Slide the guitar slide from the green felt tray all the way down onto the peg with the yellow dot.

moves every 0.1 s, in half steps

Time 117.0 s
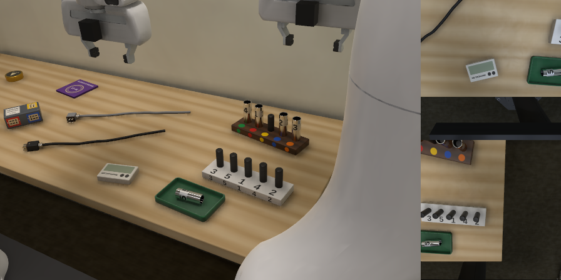C532 R543576443500600500587500451080e535497326 L445583464500600500587500451080e370495377

R500500500500500500460
R490506499499498499460 L493500504
R474516498496492499460 L482500510
R452532498491484497500 L461500524
R432546499487480496500 L440500534
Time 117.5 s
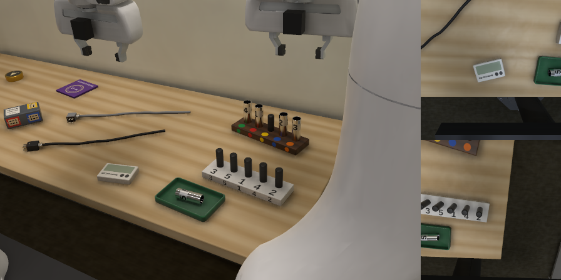C532 R537579443501600497590497457061e534498328 L440583466500600500587500451080e369495377

R419554498483476495471 L426500543
R416556495483472495500 L421500546
R419556495483472495500 L421500546
R418556497483472495500 L421500546
R421556497483470495500 L421500549
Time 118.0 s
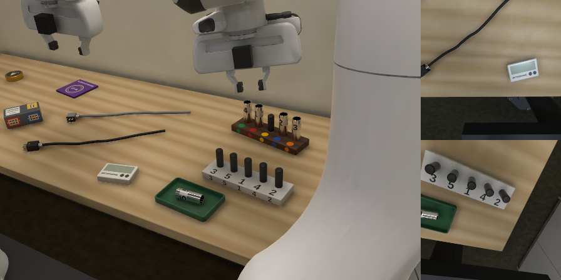C532 R512596441511597480598486486032e530503340 L416583480500600500587499451080e367496376

R426556496483470495500 L421500549
R429554496482470496500 L421500546
R432552496480470495500 L422500545
R439550497481470493500 L432500540
R443548496483470495500 L444500533
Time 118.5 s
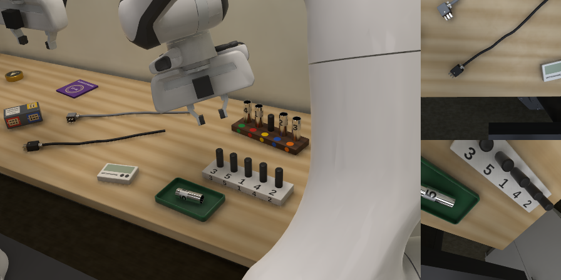C532 R495610440523592469597481515032e523513354 L397583491501600500587499451080e367495380

R448546494483472495500 L461500524
R450544497483472495500 L475500515
R455544498483470495500 L487500507
R459542497483470495500 L497500503
R465540497481470493500
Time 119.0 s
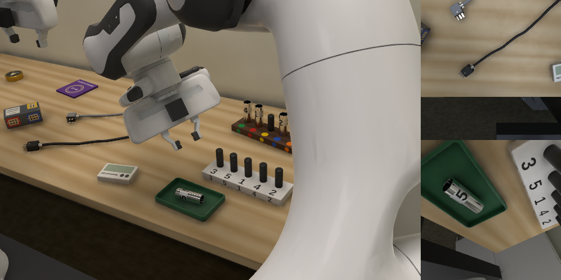C532 R482622439537585462587482545032e515525365 L390583495500600500587500451080e368495383

R467538497481470493500
R470538497481470493500
R476536496483472495500
R480534498483472495500
R486530498481470493500
